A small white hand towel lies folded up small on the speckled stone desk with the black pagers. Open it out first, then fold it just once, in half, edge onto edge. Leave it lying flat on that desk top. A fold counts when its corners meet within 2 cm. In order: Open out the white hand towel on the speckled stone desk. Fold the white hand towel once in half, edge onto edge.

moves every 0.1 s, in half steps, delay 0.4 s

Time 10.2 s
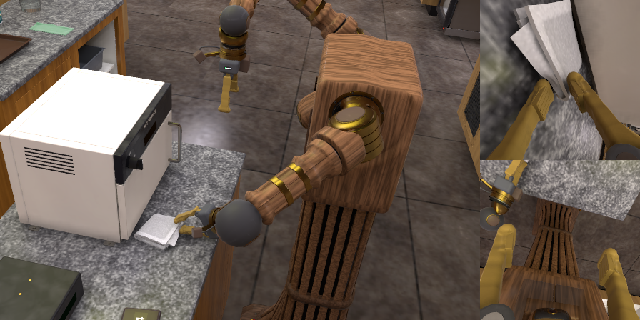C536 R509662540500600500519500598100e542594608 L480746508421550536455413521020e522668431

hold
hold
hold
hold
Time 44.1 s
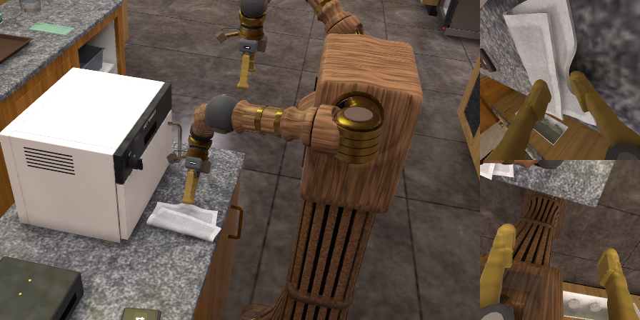C536 R521662574500600500519500598100e558596640 L484744530487574434514568572026e512653510

L505486465569512484500
L503492464559512487500
L504496470543510490500
L503498482528506494500
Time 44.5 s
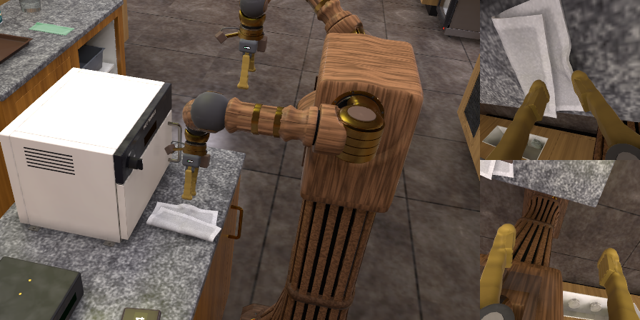C536 R521662574500600500519500598100e558596640 L485739531492592461518539590030e505642492

hold
hold
hold
hold
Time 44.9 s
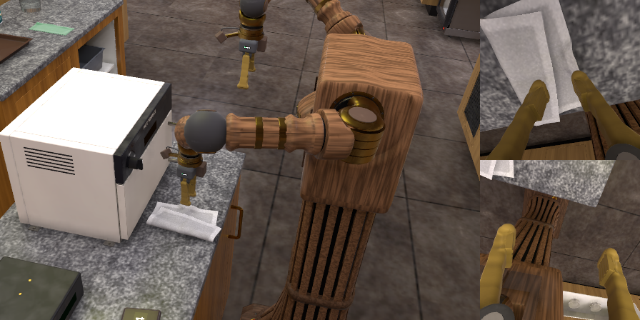C536 R521661573500600500519500598100e558596640 L485737526499600497526504596030e504639467

hold
hold
L506498498
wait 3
L507508491498504500500
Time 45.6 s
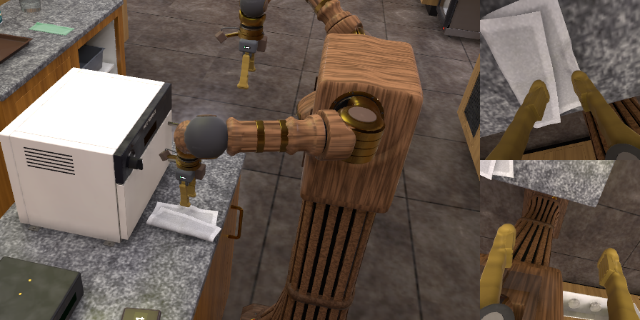C536 R521662574500600500519500598100e558596640 L485737525500600501527499596030e504640463

L511518483498508500500
L516536471500514500500e501538494
L517548462500518500500e503546488
L517554464500518502500
L514550473500514502500
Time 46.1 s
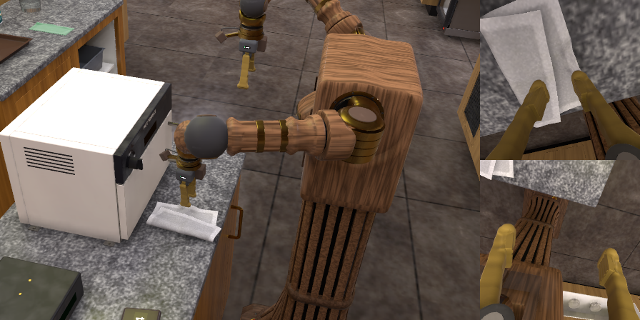C536 R521662574500600500519500598100e558596640 L485737525500600500527500596030e504640463

L511538483
L505526492
L506514496
hold
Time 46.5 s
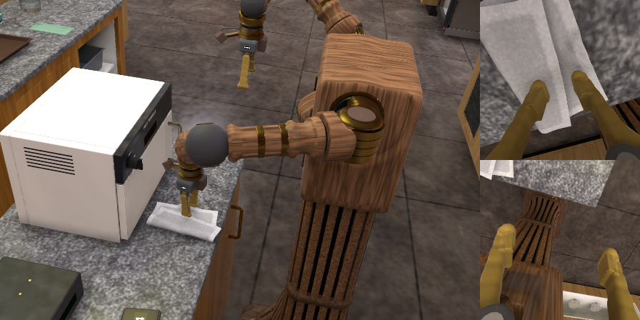C536 R521662574500600500519500598100e558596640 L487744520500600500535500594030e505643460

hold
L504500500498500500491
hold
hold
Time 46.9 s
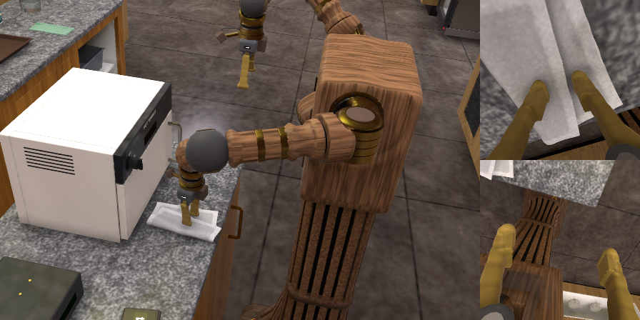C536 R521662574500600500519500598100e558596640 L487749519500600500539500592030e505646460

hold
L506498498
hold
hold
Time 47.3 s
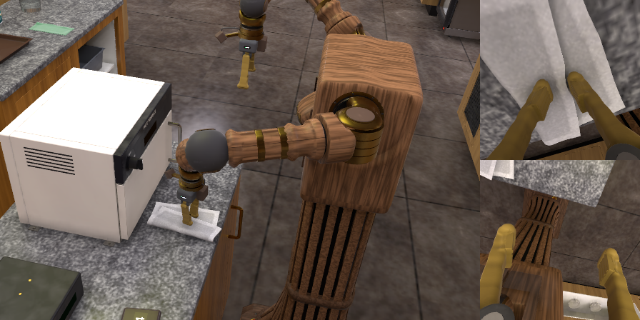C536 R521662574500600500519500598100e558596640 L487750519500600500539500592021e505646460

hold
hold
hold
hold
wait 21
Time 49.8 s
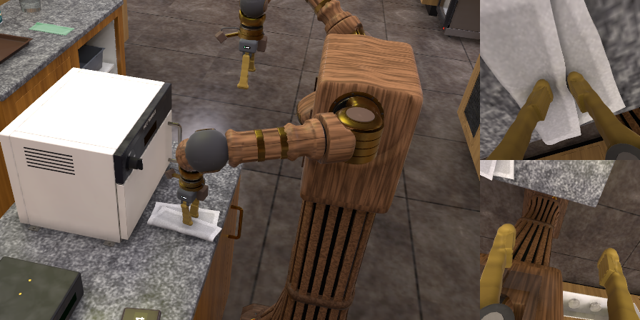C536 R521662574500600500519500598100e558596640 L487749518500600500539500592021e505646460

hold
hold
hold
hold
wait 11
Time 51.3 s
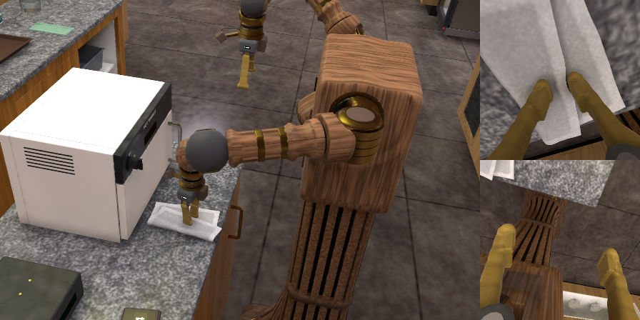C536 R521662574500600500519500598100e558596640 L487749518500600500539500592021e505646460

hold
hold
hold
L504500500500500500490
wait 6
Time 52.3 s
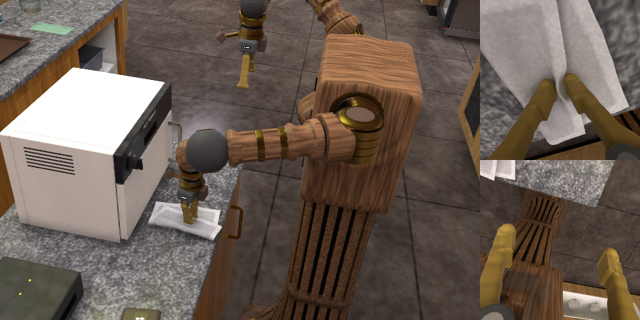C536 R521662574500600500519500598100e558596640 L487750518500600500539500592011e505646460

hold
hold
hold
hold
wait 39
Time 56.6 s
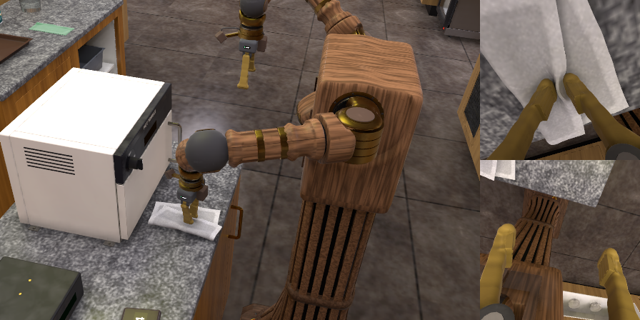C536 R521662574500600500519500598100e558596640 L487750519500600500539500592011e505646460

L504498498500500500495
hold
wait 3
L506496500502500500500
L506492498506500500500
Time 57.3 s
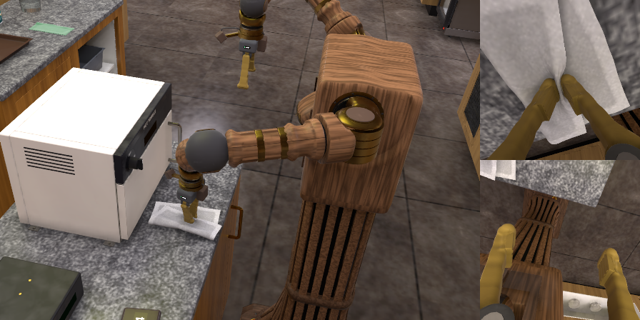C536 R521662574500600500519500598100e558596640 L487750518500600500539500592004e505646460

L504480498514500499500
L504468496524500496500
L502464496526500496500
L504468496524500496500
L504478496
